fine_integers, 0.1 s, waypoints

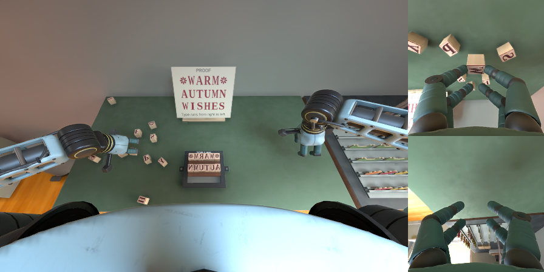R 341 -381 119, -4 -39 -92, 99 -12 1, 39, tips 18 -27 131, 19 27 131, -19 28 131, -19 -27 131. L 360 297 83, 39 -5 -92, 12 99 0, 25, tips 18 21 131, 19 -21 131, -19 -12 129, -19 12 129. Base. Head 0 60. Camera 118 0 585, 50 0 -87, 0 -100 0
34127,-38094,11875,21290,18817,-4243,3863,1837,-2741,13078,1857,2742,13131,-1857,2765,13131,-1857,-2740,13083,36032,29723,8254,1586,27350,-323,2527,1845,2060,13078,1857,-2087,13107,-1857,-1233,12853,-1857,1221,12852,0,0,0,-9,10498

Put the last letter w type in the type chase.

34247,-38120,11793,21268,18799,-4252,3869,1837,-2746,13074,1857,2826,13127,-1857,2740,13141,-1857,-2718,13069,36715,23252,10505,7437,26492,-1514,1030,1845,1415,12906,1857,-1106,12816,-1857,-1186,12836,-1857,1172,12832,-1,-10,-1,161,10445
